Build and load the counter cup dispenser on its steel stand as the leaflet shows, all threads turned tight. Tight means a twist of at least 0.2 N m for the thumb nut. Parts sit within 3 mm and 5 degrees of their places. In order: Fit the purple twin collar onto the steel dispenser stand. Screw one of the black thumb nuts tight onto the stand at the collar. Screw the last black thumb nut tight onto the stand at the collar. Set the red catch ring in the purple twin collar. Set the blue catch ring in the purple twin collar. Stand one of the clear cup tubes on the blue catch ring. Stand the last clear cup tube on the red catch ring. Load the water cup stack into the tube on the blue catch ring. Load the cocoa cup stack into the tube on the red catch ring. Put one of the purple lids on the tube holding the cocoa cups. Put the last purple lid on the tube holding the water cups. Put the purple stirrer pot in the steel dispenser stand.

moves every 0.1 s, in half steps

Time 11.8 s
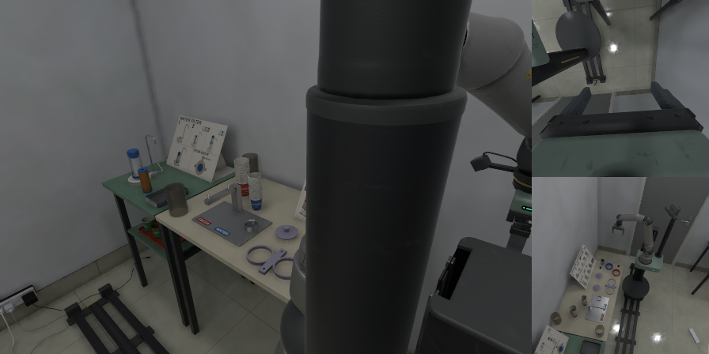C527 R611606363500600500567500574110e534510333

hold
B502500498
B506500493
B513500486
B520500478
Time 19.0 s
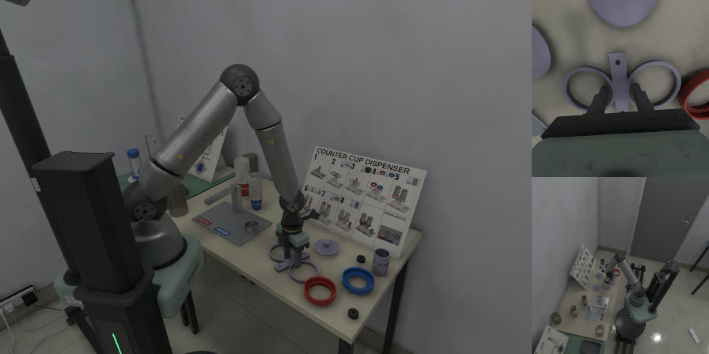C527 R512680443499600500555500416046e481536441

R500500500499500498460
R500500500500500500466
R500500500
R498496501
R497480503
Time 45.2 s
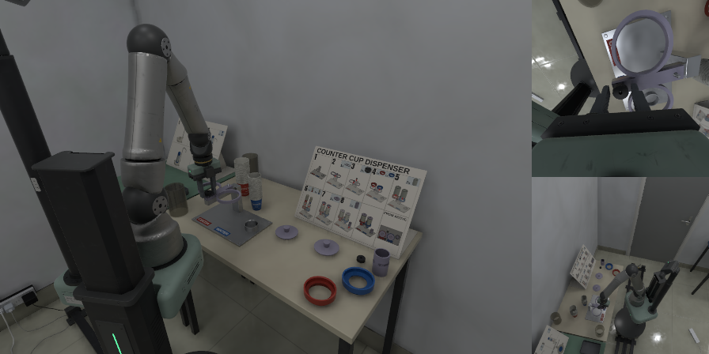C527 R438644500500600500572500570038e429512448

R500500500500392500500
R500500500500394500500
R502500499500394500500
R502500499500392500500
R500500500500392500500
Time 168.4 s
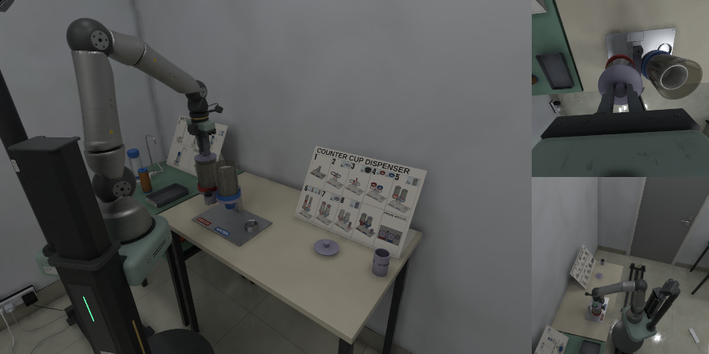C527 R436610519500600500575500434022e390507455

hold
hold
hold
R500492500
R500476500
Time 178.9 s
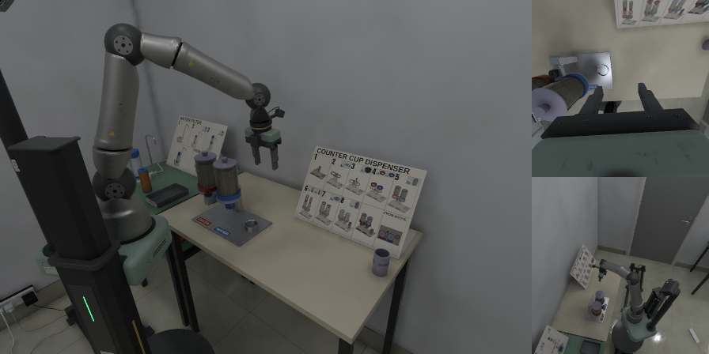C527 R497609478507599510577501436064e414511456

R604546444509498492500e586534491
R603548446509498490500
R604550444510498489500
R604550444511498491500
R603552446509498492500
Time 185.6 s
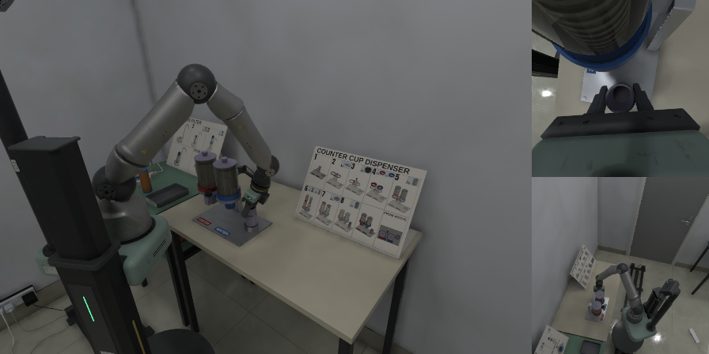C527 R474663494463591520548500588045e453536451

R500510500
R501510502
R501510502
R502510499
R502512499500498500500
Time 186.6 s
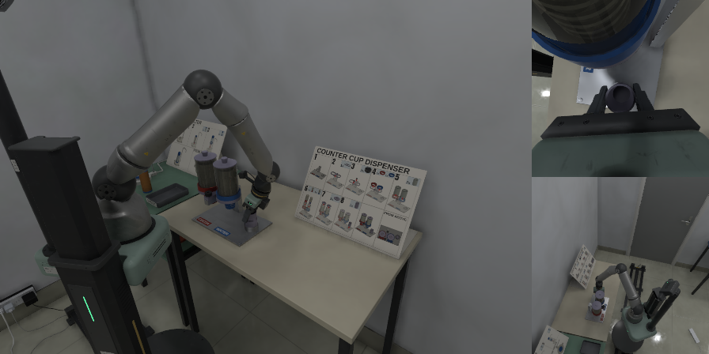C527 R474667494462590520548500588045e456539452

R500502500500500500513
hold
hold
hold
R502494499
R507480497
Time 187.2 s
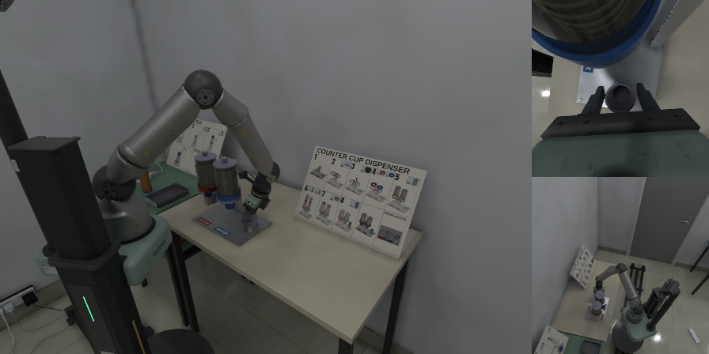C527 R474667494462590520548500588058e456539452

R516464491
R523444488
R529432485
R530426483
R530424483
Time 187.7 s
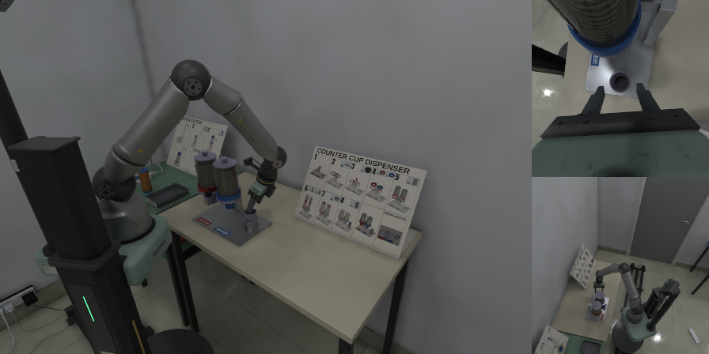C527 R481651490463591520548500588058e449532449

R530428485
R527438486
R519454489
R511472495
R506488498
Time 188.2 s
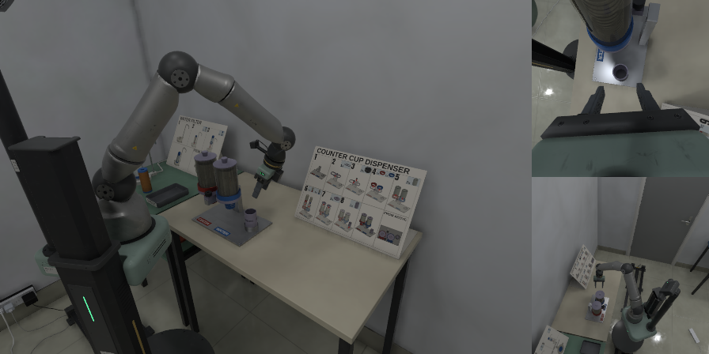C527 R487636487462591520548500588058e444527447

hold
hold
hold
hold
hold
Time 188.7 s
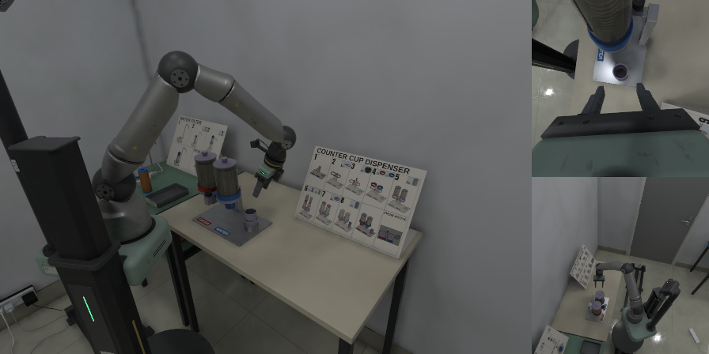C527 R487636487462590520548500588058e444527447

hold
hold
hold
hold
hold
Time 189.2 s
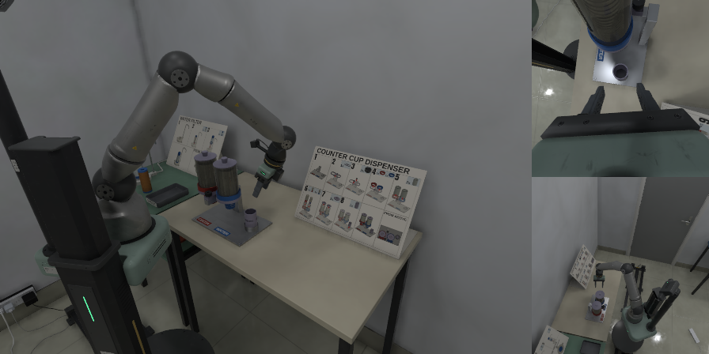C527 R487636487462590520548500588058e444527447

done
